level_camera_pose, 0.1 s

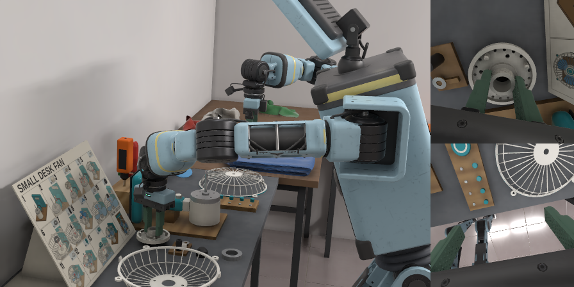R 143 501 2028, 0 100 0, 19 0 98, 110. L -139 692 1633, 0 100 0, -80 0 60, 30. Base. Camera 734, 1 26 97, 100 -5 0
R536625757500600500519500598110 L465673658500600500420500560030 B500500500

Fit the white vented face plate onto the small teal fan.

L472664662500600500423500564020
